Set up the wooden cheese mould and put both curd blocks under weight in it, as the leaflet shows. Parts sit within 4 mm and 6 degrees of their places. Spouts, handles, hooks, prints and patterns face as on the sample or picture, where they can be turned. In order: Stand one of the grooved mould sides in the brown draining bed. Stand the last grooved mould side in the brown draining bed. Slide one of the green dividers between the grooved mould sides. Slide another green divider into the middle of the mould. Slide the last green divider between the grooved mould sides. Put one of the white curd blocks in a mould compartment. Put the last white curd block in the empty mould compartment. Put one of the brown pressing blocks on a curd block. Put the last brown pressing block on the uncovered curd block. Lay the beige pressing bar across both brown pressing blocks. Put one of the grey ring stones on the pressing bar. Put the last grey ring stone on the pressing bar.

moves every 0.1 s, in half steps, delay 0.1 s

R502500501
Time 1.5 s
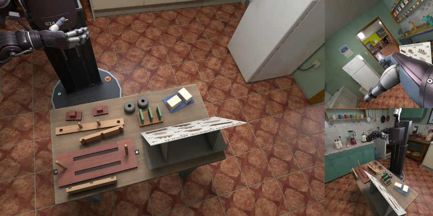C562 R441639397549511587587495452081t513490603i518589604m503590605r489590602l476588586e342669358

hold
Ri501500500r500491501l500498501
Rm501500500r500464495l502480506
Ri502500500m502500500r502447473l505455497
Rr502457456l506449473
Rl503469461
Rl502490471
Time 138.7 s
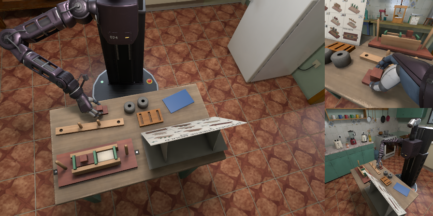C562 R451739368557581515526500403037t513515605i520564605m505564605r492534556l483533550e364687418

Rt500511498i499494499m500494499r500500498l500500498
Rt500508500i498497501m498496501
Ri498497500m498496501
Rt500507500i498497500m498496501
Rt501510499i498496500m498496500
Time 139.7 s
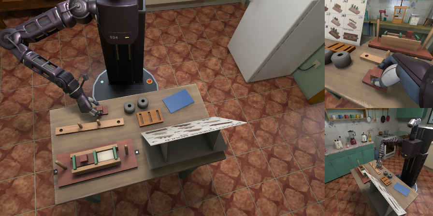C562 R451738368557581515526500403023t513524605i516560607m502559607r492534554l483533548e364687418

hold
hold
R502490500
R502474498
R503448494t499502498
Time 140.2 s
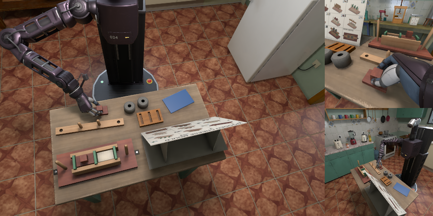C562 R451738368557581515526500403023t513524606i516560607m502559607r492534554l483533548e364687418

R505430491t498499498
R510414473498498502500t498498498e503462482
R515410454496498501500t499502498
R520418428496498501500t500509498m500496499
R525436411496498501500t501512498i499498500m500496499
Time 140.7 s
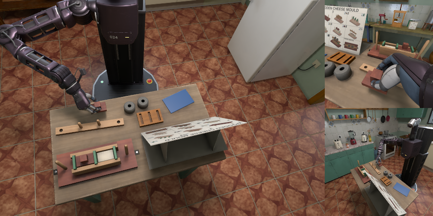C562 R452721363556582514527499404025t511519604i516556606m502556607r492534554l483533548e364680415

R529456399496498501500
R529474393496498501500
R532486389
R530494389494500501500i500496499
R530500389494500501500t500508498e572502437
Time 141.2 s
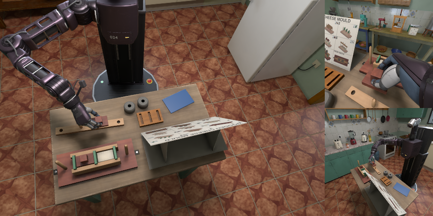C562 R458711339555582514529497404023t512522604i515558607m501557607r492534554l483533548e376678399

R530504391
R526508405496500501500
R522512420
R514516443
R509516465
